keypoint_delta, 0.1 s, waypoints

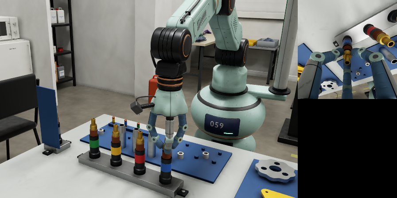R 53 343 663, 0 100 0, -2 0 100, 19, tips 0 -17 147, 15 10 147, -15 8 147. Base. Camera 469, 1 32 95, 100 -2 0

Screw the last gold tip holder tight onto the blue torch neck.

R501499500528500507470500494t500498500i502501500m498501500 B500500500
